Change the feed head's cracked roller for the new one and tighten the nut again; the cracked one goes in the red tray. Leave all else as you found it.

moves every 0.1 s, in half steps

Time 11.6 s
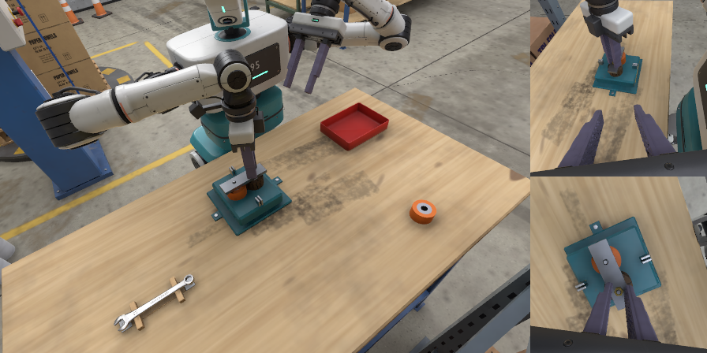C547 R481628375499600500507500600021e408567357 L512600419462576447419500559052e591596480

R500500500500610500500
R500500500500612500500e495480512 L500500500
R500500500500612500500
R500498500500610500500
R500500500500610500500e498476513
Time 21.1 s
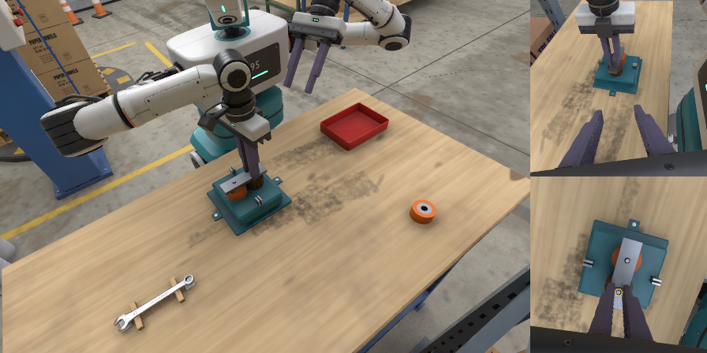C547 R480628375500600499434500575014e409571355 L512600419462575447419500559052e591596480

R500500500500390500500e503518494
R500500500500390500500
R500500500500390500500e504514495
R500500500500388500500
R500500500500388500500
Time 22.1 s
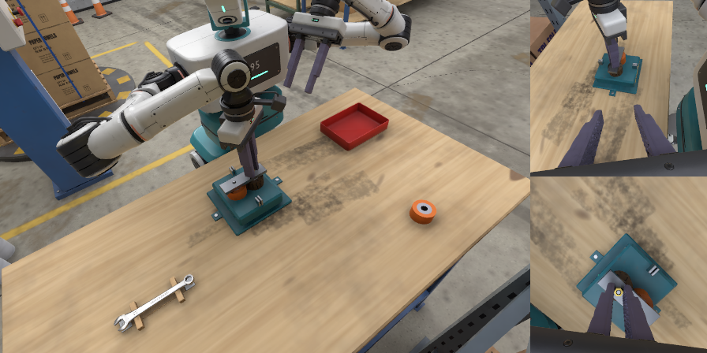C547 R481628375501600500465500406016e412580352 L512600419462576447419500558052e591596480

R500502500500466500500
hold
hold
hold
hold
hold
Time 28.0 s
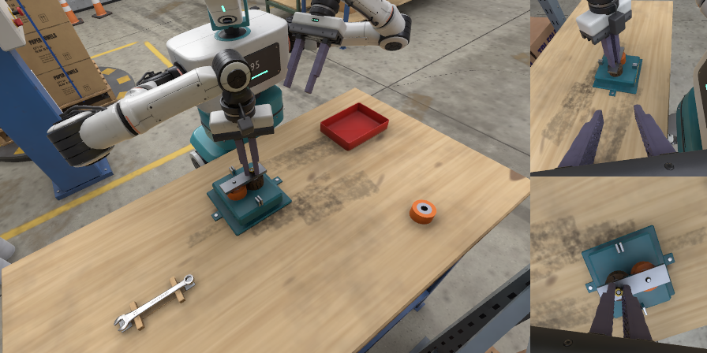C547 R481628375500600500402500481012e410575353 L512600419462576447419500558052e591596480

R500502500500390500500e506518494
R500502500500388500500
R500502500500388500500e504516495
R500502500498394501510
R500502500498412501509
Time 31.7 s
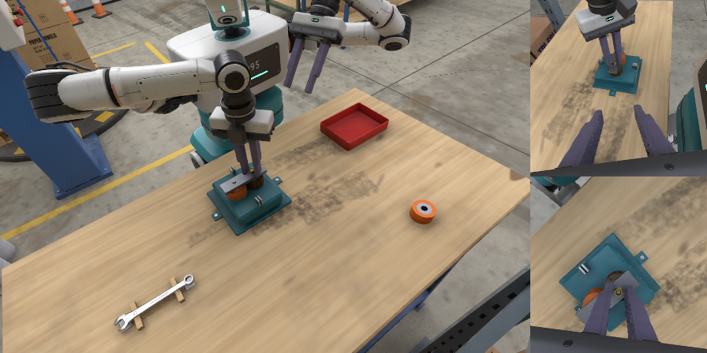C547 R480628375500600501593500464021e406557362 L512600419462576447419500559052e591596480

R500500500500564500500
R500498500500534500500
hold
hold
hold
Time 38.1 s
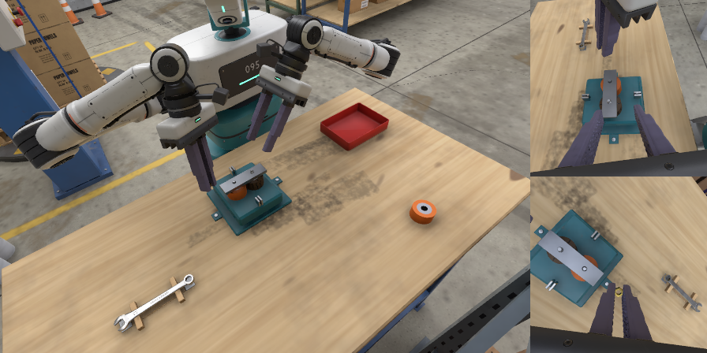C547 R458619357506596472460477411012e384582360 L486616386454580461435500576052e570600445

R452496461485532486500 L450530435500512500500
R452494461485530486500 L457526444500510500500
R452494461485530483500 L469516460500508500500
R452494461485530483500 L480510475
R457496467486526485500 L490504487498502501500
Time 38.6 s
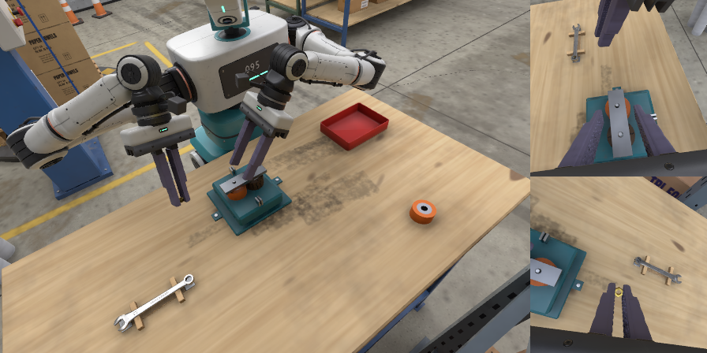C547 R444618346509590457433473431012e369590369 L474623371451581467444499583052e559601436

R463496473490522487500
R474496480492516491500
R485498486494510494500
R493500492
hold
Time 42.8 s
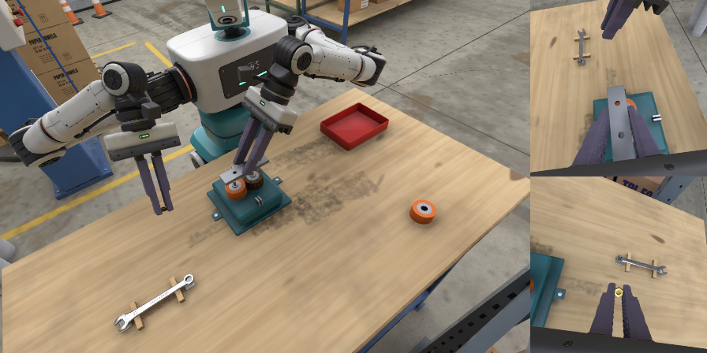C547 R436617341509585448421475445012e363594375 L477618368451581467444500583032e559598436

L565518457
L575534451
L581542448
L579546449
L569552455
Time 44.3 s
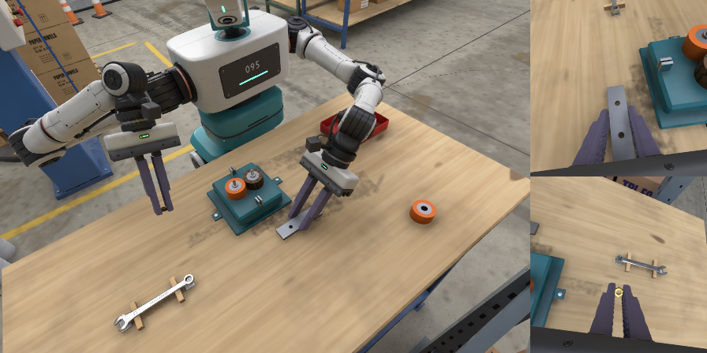C547 R436617341509585448421475445012e363594375 L506648349451581467444500583032e562612440

hold
hold
hold
hold
L500490500
L500476500
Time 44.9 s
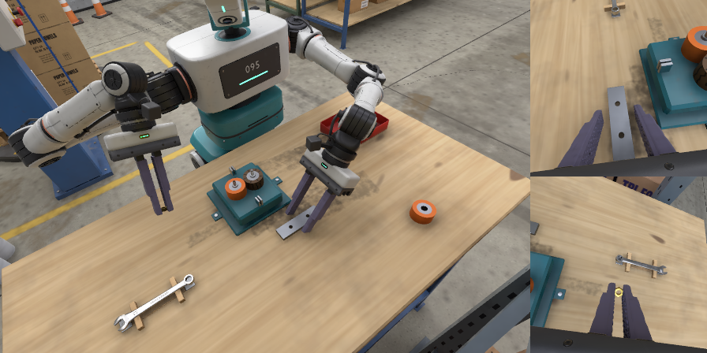C547 R436617341509585448421475445012e363594375 L507646349451581467444500583053e562612440

L498458501
L498442504500498500500
L488434512500496500500
L476432521502494499520e502472499
L460438538502488499500e505478501
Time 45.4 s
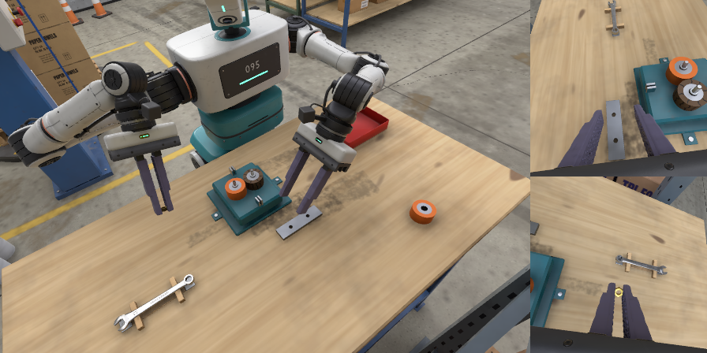C547 R436617341509585448421475445012e363594375 L504632351452581466442500581053e563605439

L446446550501484497500
L438456560502482496500
L433462563503482498500
L433470560504482500500
L439482555503484501500
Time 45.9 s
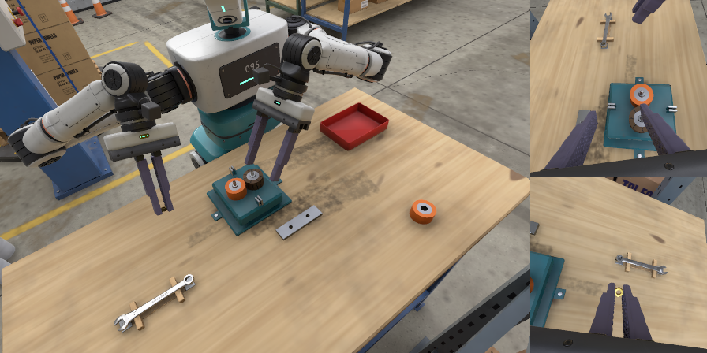C547 R436617341509585448420475445012e363594375 L487620367461583460429500570073e564597439

L453506542502488499500
L469530530502492499500
L484550516
L494562506
L500556500
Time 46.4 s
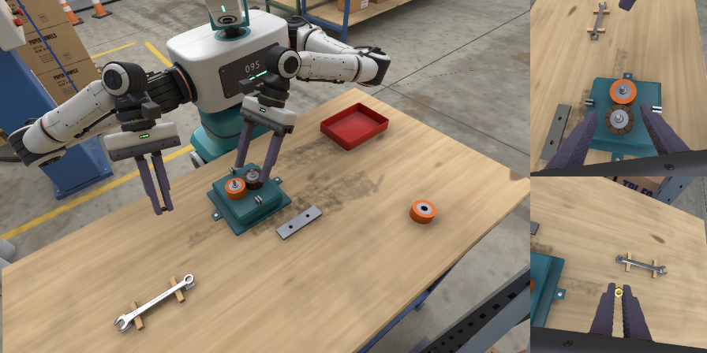C547 R436617341509585448421475445012e363594375 L480630374464583458424500565073e563600439

L500540500
L500526500500500500500
L500516500
hold
hold
L502498499500500500460
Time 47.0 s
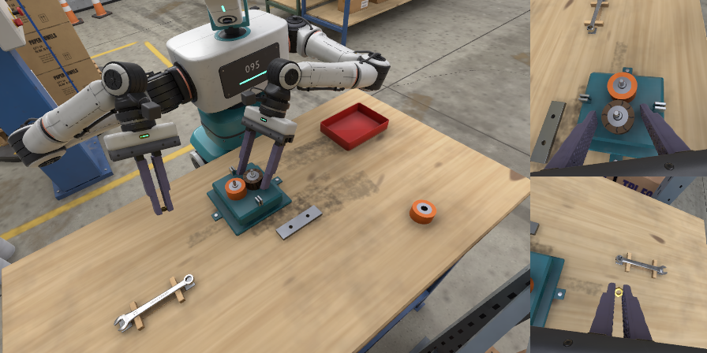C547 R436617341509585448421475445012e363594375 L479635374464583458424500565073e564604440

L502500499500500500460
L500500500500500500460
hold
L500500500500500500460
L500500500500500500460
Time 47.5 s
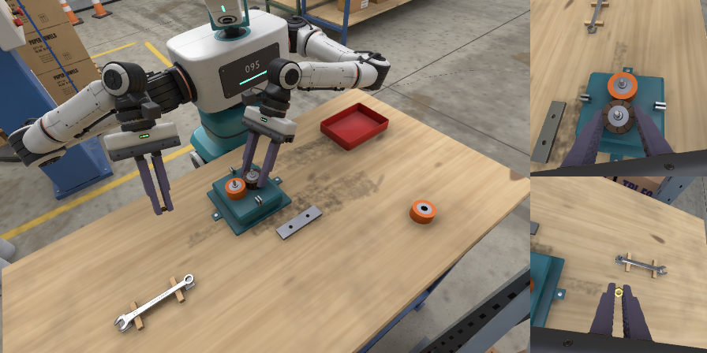C547 R436617341509585448421475445012e363594375 L480635374464583458424500565049e564604440

L500500500500500500490
L500500500500500500490
L500500500500500500490
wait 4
L500494500
L500488500
L500476500
L500466500
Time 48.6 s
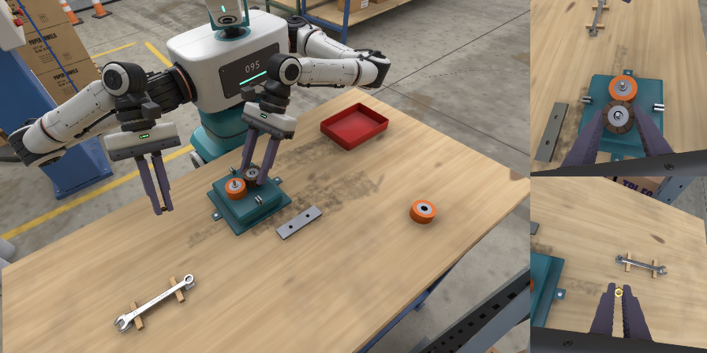C547 R436617341509585448421475445012e363594375 L480632374464583458424500565049e564603440

L500456500
L498448501
L501440502
L505438504
L517448513500498500500
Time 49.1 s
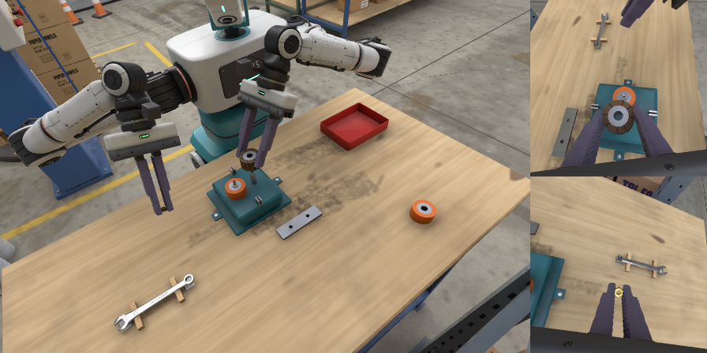C547 R436617341509585448421475445012e363594375 L480617375464583458424500565049e563594439

L533462525
L554484540500496500500
L568506553500496500500
L577520559500494500500e563536563
L582526563
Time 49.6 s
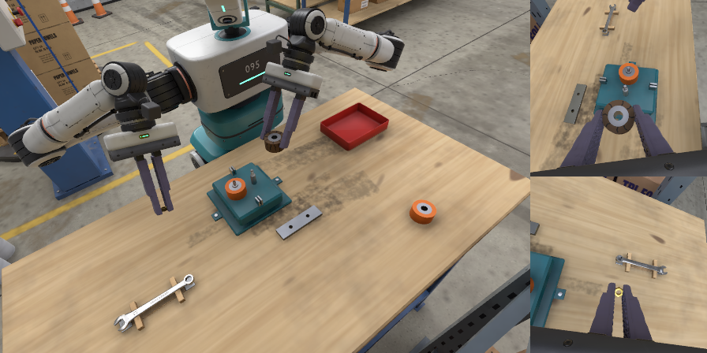C547 R436617341509585448421475445012e363594375 L497616388466583455421501562049e575596450

L583528565502496499500
L583528565502494499500
L583528565503494501500
L583528565503494501500
L583528565502494499500
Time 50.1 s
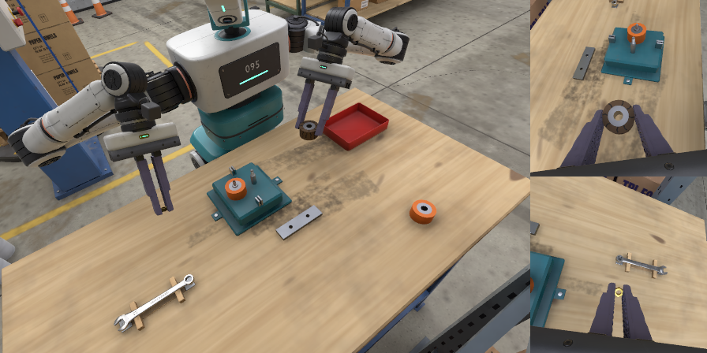C547 R436617341509585448421475445012e363594375 L520623405468583454418500558049e589606476

L582528563502496499500
L583528562502496499500
L584528564502494499500
L583528565502494499500
L581526562500494500500
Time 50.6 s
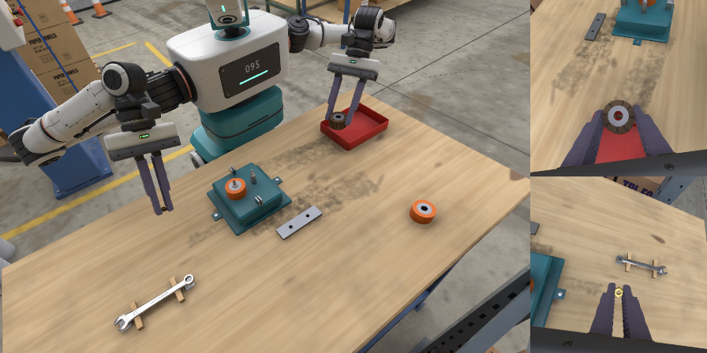C547 R436617341509585448421475445012e363594375 L541630421470583453416500554049e592610511

L573524557
L564520548502496499500
L545514534502496499500
L528508520
L513504511
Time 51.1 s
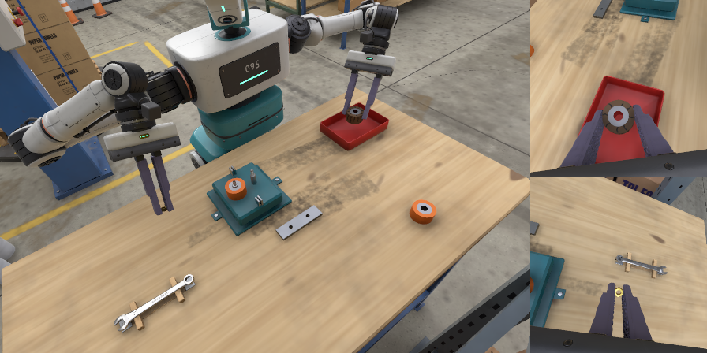C547 R436617341509585448420475445012e363593375 L556635433472583452414500551049e585603535

L504502502
hold
hold
L500506500
L500514500
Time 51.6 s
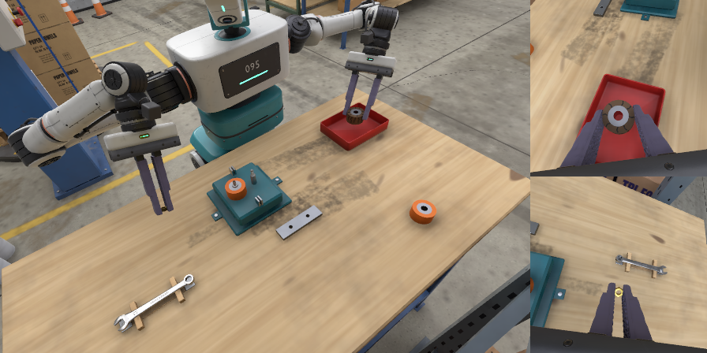C547 R436617341509585448421475445012e363593375 L556636432472583452414500551049e585603536

L500526500
L500536500
L500536500
L500530500
L500520500
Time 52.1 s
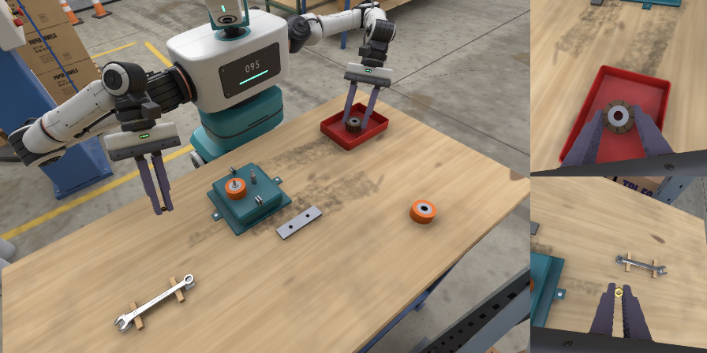C547 R436617341509585448421475445012e363593375 L556645432472583452414500551049e584603538

L500512500500500500521
hold
hold
hold
hold
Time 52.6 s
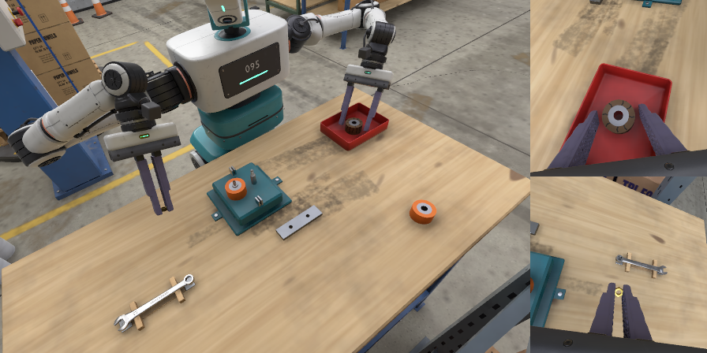C547 R436617341509585448421475445012e363593375 L556646432472583452414500551070e584602538

hold
hold
hold
L500490500
L500476500
L500458500
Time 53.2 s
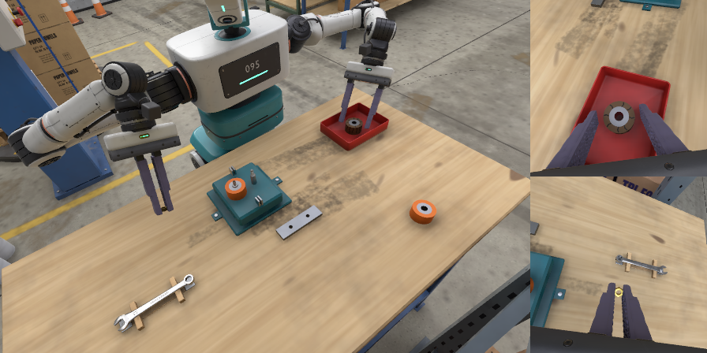C547 R436617341509585448420475445012e363593375 L556642432472583452414500551070e584603538

L500446496
L505444481500496500500
L509450464500494500503
L516468441500492500500
L523488421498488501500e525524413
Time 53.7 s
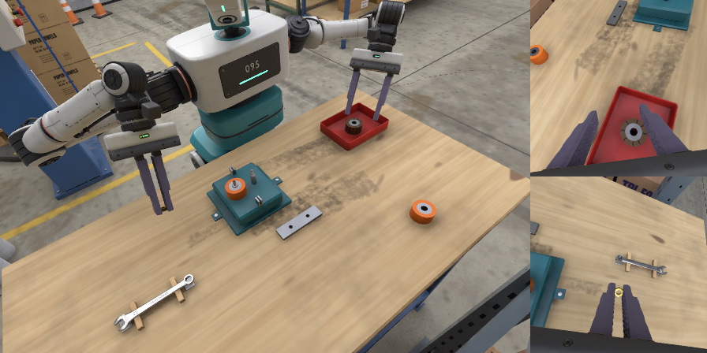C547 R436617341509585448421475445012e363593375 L558630425474583451412500548070e589608524

L526504406497486499500
L529510399497484499500
L531512396497484499500
L532514393497484499500
L530514394496482500500
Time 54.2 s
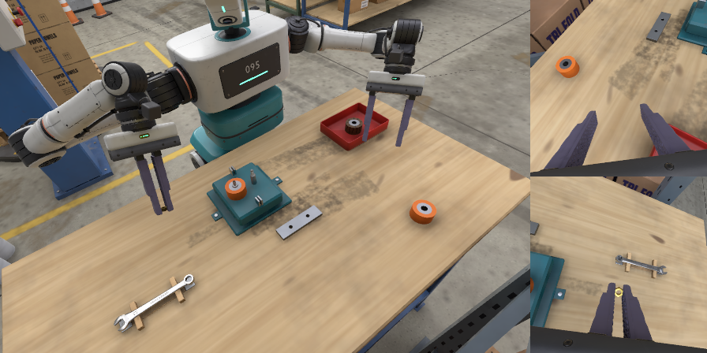C547 R436617341509585448420475445012e363594375 L566633395481582447406500534073e592613498

L531514396496482500500
L533512395495484499500
L532512393495484499500
L532514393496482500500
L531514396496482500500
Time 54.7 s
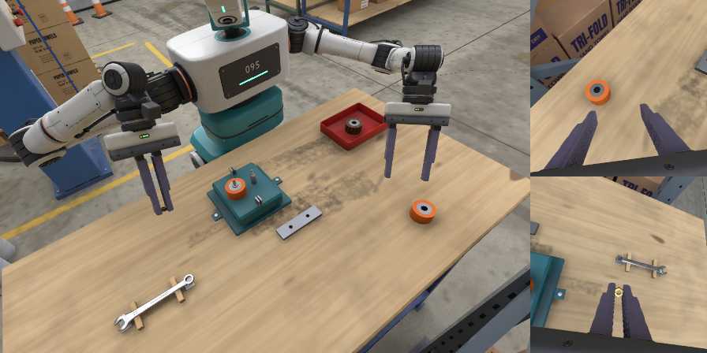C547 R436617341509585448421475445012e363594375 L574636366489581442402500519073e588613475

L528512407495484499500
L526510422495488499500
L520506444496492500500
L514506464497494499500
L508502482497496499500
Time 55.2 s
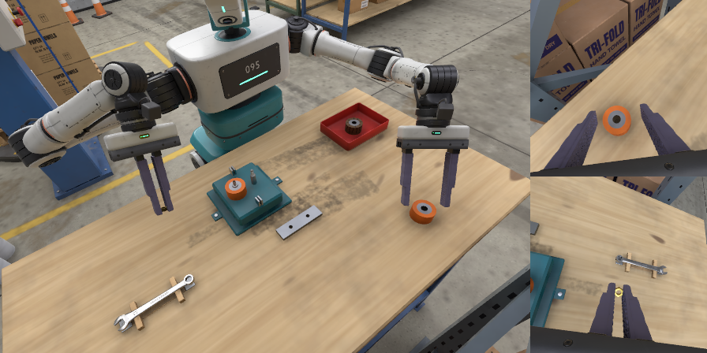C547 R436617341509585448421475445012e363594375 L579638350494580440401500511073e581611461

hold
hold
hold
L503508501
L504516500
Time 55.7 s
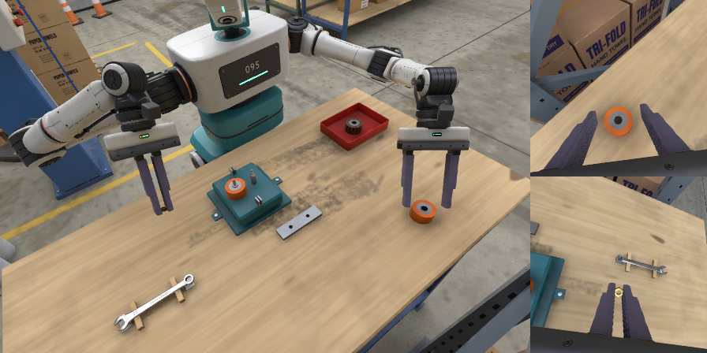C547 R436617341509585448421475445012e363594375 L580639349494579439401500510073e581611461

L504526500
L504534500
L503530501
L503520501
L500510500
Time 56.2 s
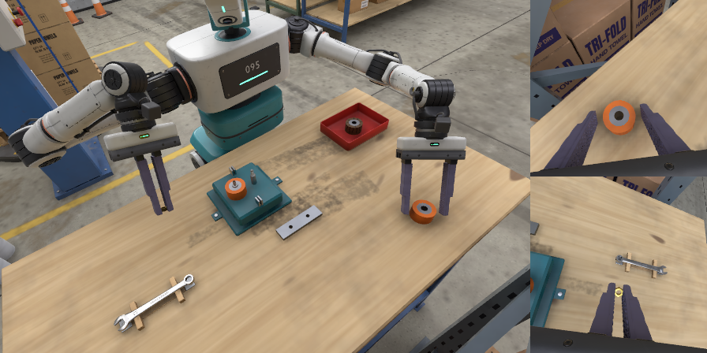C547 R436617341509585448421475445012e363594375 L580646349494579439401500510073e581615462

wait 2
L500500500500500500460
L500500500500500500460
L500500500500500500460
hold
L500500500500500500460
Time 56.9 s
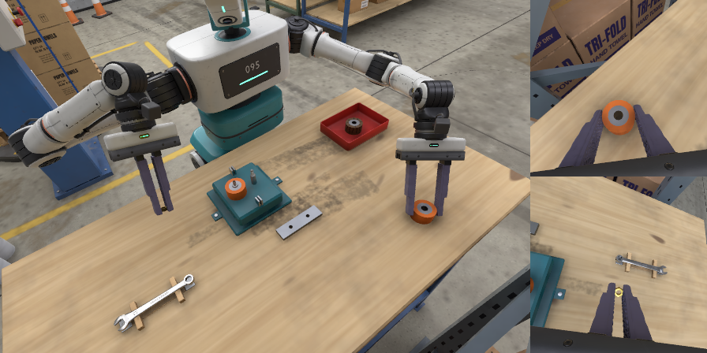C547 R436617341509585448421475445012e363594375 L580646349494579439401500510050e581615462

L500500500500500500490
L500500500500500500490
L500500500500500500490
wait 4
L498492501
L492484502
L475474505500504500500
L458470511500508500500
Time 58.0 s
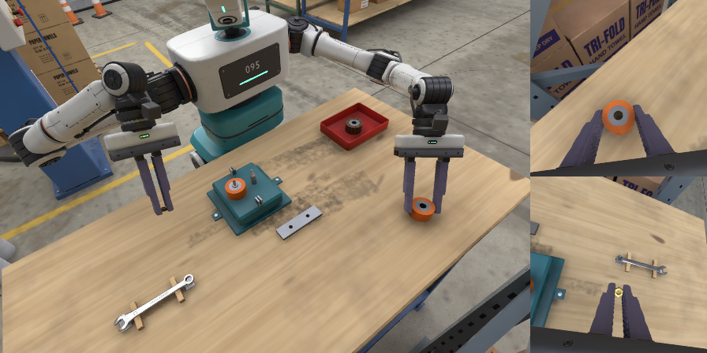C547 R436617341509585448421475445012e363594375 L579644350494579439401500510050e581614462

L435468515502512499500
L416470519502514499500
L404474522502516499500
L400478524503518501500
L400478524501518502500
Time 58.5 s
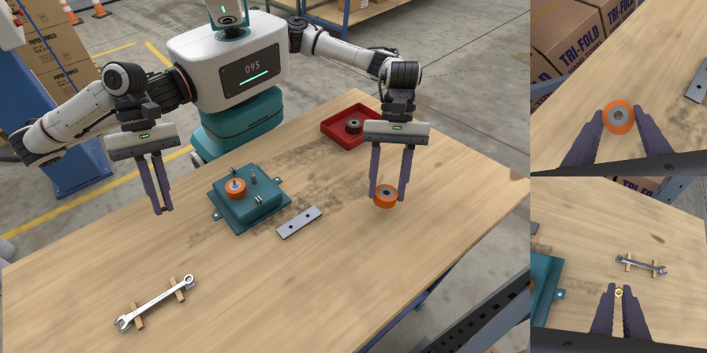C547 R436617341509585448421475445012e363594375 L558636355487580441403501523050e581612461

L400478524501518502500
L399478525503518501500
L399478522500518500500
L400478524500518500500
L400478524501520502500
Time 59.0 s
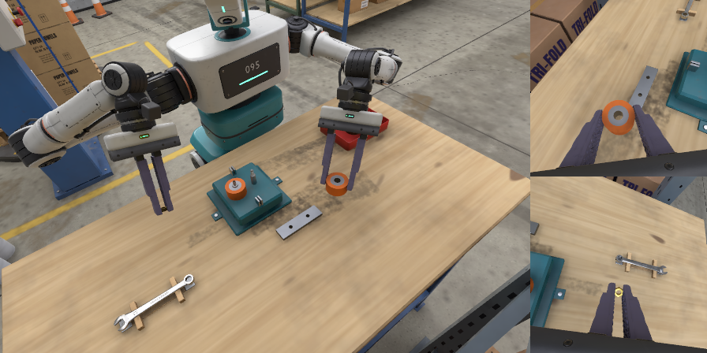C547 R436617341509585448421475445012e363594375 L531631361478580445408501538050e578611456

L400476524501518502500
L400476524498518501500
L400478524498518501500
L402478523499518503500
L402478523499518503500
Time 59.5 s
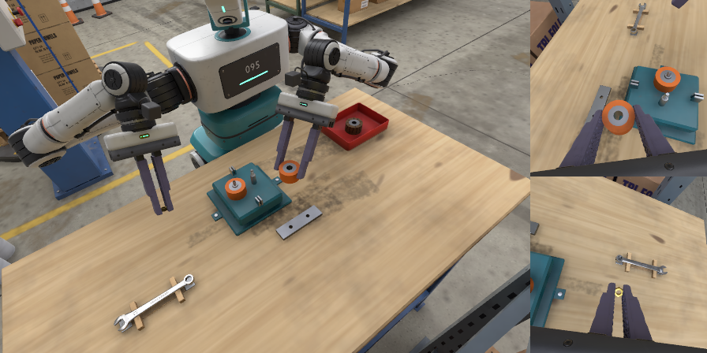C547 R436617341509585448421475445012e363594375 L503624368468580449416500554050e571607447

L405482524498516501500
L419488520498514501500
L437494516498512501500
L459500510
L478504506500504500500
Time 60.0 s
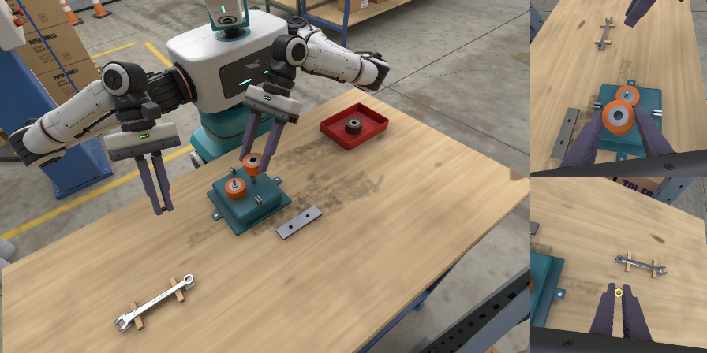C547 R436617341509585448421475445012e363594375 L481621374461579453423501564050e563605439

L490502503
hold
hold
L501504497
L501510497501500502500
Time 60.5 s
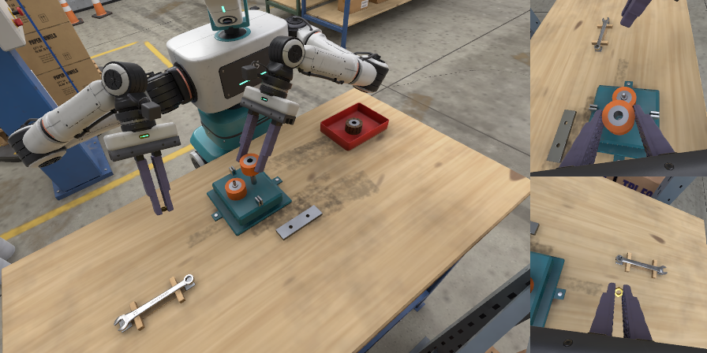C547 R436617341509585448421475445012e363594375 L480622374461579454424500565050e563605439

L499520498
L499526498e499524503
L500528500
L498526501
L500524500
